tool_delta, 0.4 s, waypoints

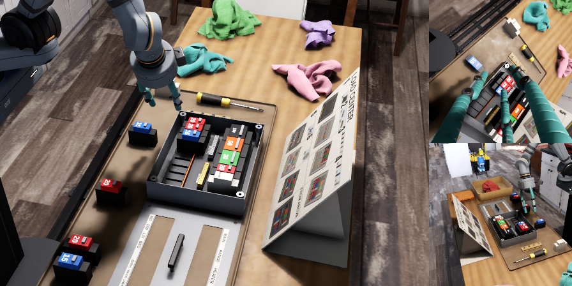R -98 826 1144, 11 88 46, 19 -47 86, 62. Base. Camera 1837, 2 65 76, 100 -3 0

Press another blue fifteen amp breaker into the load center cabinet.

R566499514500501501500
